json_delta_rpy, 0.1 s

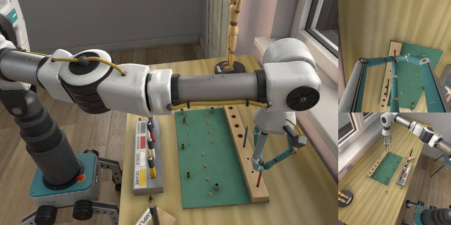R 742 -458 864, 0 0 -100, -92 39 0, 2, tips 0 -6 199, 7 4 199, -6 4 199. Base. Camera 499 -843 1411, 4 76 -65, 99 -12 -8

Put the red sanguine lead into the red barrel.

{"arm": {"position": {"x": -7.0, "y": 6.5, "z": 16.8}, "grip": 0.00}}
